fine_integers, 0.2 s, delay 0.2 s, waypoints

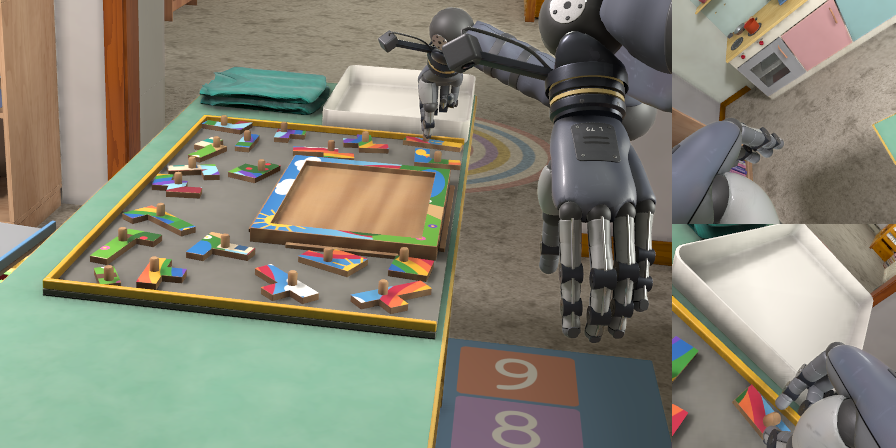R 168 -638 43, 0 0 -100, -16 -99 0, 8, tips 15 31 125, 15 64 126, 6 44 74, -10 40 66, -21 39 60. L 359 430 231, 0 0 -100, -17 -99 0, 96, tips 15 12 123, 21 -106 124, 4 -106 125, -13 -107 122, -28 -104 102. Base. Camera 707 1185 595, -19 -91 -37, -98 19 5
16788,-63793,4324,-31289,2525,37,760,1484,3114,12457,1542,6386,12562,613,4361,7413,-991,4013,6620,-2137,3925,5961,35931,43019,23097,31291,-2626,-42,9600,1504,1198,12309,2111,-10566,12423,400,-10619,12530,-1255,-10690,12154,-2814,-10437,10222,0,0,0

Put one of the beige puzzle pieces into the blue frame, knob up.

16795,-63799,3587,-31305,2483,37,27,1486,3763,12461,1592,5580,12572,607,4361,7422,-994,4016,6628,-2121,3928,5988,35935,43011,23122,31307,-2714,-28,9600,1502,1197,12309,2111,-10564,12424,400,-10617,12530,-1256,-10692,12153,-2814,-10436,10223,19,0,-3
